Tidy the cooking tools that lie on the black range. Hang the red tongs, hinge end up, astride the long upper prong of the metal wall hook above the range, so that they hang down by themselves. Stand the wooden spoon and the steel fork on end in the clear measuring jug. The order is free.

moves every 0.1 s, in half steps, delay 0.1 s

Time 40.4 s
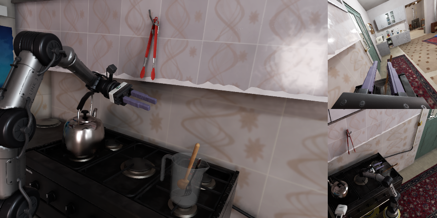C513 R494535415588513454453543423028e427501377

done
